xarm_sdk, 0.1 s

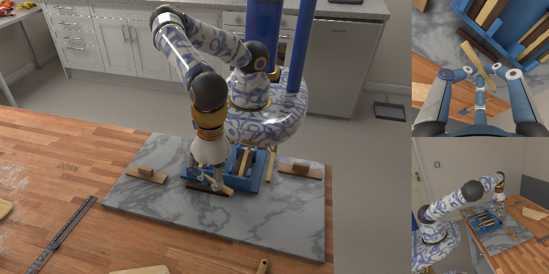R 535 -11 85, 0 1 -100, -14 99 1, 15, tips 0 -15 146, 15 8 146, -13 7 146. Base. Camera 1013 133 625, -74 -24 -63, -29 96 -3
arm.set_servo_cartesian([535.2, -10.5, 85.4, 179.4, 0.2, -172.2])
arm.set_gripper_position(88)
arm.move_thumb(0.0, -14.9, 145.9)
arm.move_index(14.6, 8.4, 146.2)
arm.move_middle(-12.6, 6.7, 146.2)
base.move(0.0, 0.0, 0.0)

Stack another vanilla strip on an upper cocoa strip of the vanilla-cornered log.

arm.set_servo_cartesian([506.8, -1.6, 93.1, 178.9, -0.4, -190.7])
arm.set_gripper_position(2)
arm.move_thumb(0.0, -13.9, 145.5)
arm.move_index(11.4, 6.7, 144.9)
arm.move_middle(-11.3, 7.2, 144.9)
base.move(-0.1, -0.1, 0.0)
